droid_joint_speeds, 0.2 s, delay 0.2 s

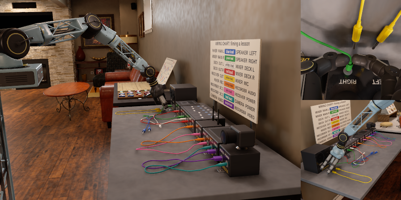R joints -40 75 -28 67 35 22 -77, 926 349 33, 43 0 -90, 10 99 5, 3, tips 0 -14 158, 30 123 159, 0 11 161, -30 122 160. Torso joints 643. Camera 285 -1398 469, 29 94 -20, 95 -30 -3

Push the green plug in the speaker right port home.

[0.02, 0.03, -0.01, -0.07, -0.01, 0.04, 0.01, 1.00, 0.000, 0.011, -0.016, 0.000, -0.008, 0.005, 0.000, -0.040, -0.025, 0.000, -0.008, 0.004, 0.000]
